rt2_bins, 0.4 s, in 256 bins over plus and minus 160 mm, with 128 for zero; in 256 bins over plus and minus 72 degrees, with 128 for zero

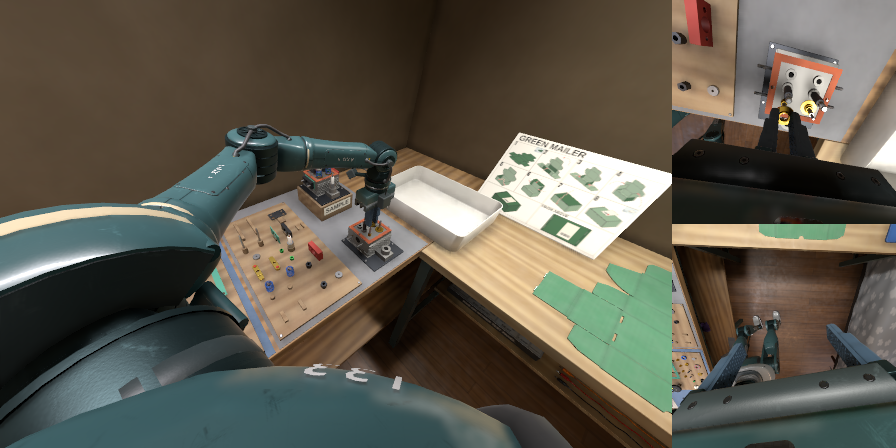R 367 -310 493, 0 0 -100, 0 -100 0, 110. L 571 285 126, 0 0 -100, 97 -26 0, 15. Base. Head 38 42. Camera 95 51 579, 58 46 -67, 62 -79 0

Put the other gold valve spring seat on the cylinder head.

0 128 128 128 128 128 128 0 128 128 116 128 128 128 230 128 128 128 128 128
